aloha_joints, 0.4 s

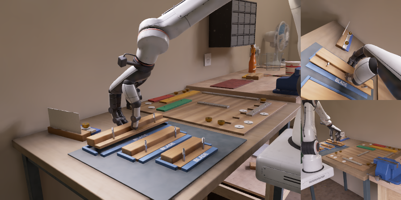R joints -41 12 109 -47 46 53, 554 339 51, -9 -1 -100, 100 -1 -9, 33, tips 22 39 177, 34 93 178, 9 93 178, -14 60 79, -31 60 72. Torso joints 435. Camera -38 858 317, 67 -71 -24, -73 -68 -4
[-0.721, 0.206, 1.895, -0.817, 0.805, 0.919, 0.24, 0.022, 0.039, 0.177, 0.034, 0.093, 0.178, 0.009, 0.093, 0.178, -0.014, 0.060, 0.079, -0.031, 0.060, 0.072, 0.435]

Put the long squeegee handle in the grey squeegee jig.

[-0.718, 0.223, 1.893, -0.821, 0.791, 0.933, 0.13, 0.027, 0.077, 0.163, 0.030, 0.074, 0.172, 0.008, 0.075, 0.170, -0.015, 0.061, 0.079, -0.030, 0.059, 0.073, 0.435]
